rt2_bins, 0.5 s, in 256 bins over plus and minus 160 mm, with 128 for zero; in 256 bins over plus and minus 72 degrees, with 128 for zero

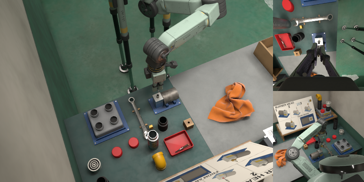R 666 -160 188, 1 1 -100, -100 8 -1, 7. Camera 1213 -384 1184, -49 12 -87, 35 93 -7

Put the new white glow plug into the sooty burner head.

0 126 127 119 128 128 128 254
